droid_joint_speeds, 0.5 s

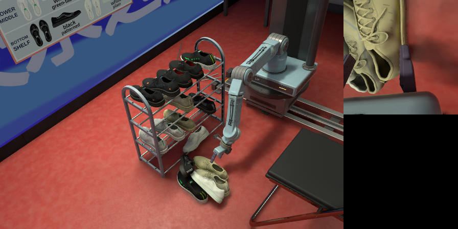R joints 0 84 12 69 -84 27 -21, 716 27 88, 35 -20 -92, -93 5 -36, 72. Torso joints 11. Base. Camera 1738 748 1593, -51 -54 -67, -66 75 -10

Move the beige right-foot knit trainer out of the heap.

[0.05, 0.29, 0.10, -0.43, 0.14, 0.08, -0.36, 0.00, 0.000, 0.000, 0.000, 0.000]
